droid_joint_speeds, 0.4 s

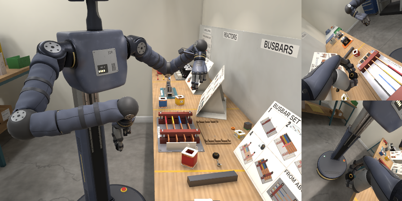R joints 53 39 -64 105 100 -100 -91, 371 -138 1000, 0 -1 -100, -90 43 0, 22, tips 16 26 124, 24 63 126, 6 63 125, -10 43 56, -22 42 51. L joints -6 57 31 121 94 -96 -35, 369 371 1121, 0 0 -100, -54 84 0, 22, tips 15 -28 125, 24 -65 125, 6 -64 126, -10 -43 56, -22 -42 51. Torso joints 819. Base. Camera 979 -571 1464, -66 66 -36, 71 70 -1

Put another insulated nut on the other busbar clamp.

[0.00, 0.00, 0.00, 0.00, 0.00, 0.00, 0.00, 0.93, 0.000, 0.000, 0.000, 0.000, 0.000, 0.000, 0.000, 0.000, 0.000, 0.000, 0.000, 0.000, 0.000, 0.000, 0.000, 0.00, 0.00, 0.00, 0.00, 0.00, 0.00, 0.00, 0.93, 0.001, 0.002, 0.000, 0.000, 0.000, 0.000, 0.001, -0.003, 0.002, 0.000, 0.000, 0.000, 0.000, 0.000, 0.000, 0.000, 0.000, 0.000, 0.596]
